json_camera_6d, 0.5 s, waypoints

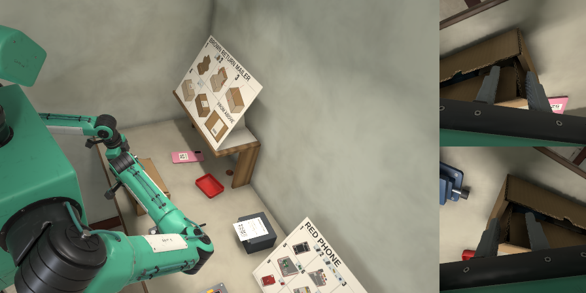R -301 182 1244, 6 58 81, -89 -34 30, 36. L -387 73 1351, 15 70 70, 7 -71 70, 37. Camera 1106, 13 -73 -67
{"right": {"position": [-0.301, 0.182, 1.244], "rotation": [-0.451, 0.742, -0.497, -0.891, -0.337, 0.305], "gripper": 0.036}, "left": {"position": [-0.387, 0.073, 1.351], "rotation": [-0.987, 0.057, 0.152, 0.066, -0.714, 0.697], "gripper": 0.037}}

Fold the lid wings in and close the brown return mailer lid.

{"right": {"position": [-0.304, 0.192, 1.251], "rotation": [-0.422, 0.765, -0.487, -0.906, -0.364, 0.215], "gripper": 0.039}, "left": {"position": [-0.390, 0.083, 1.358], "rotation": [-0.981, 0.053, 0.185, 0.107, -0.649, 0.753], "gripper": 0.040}}
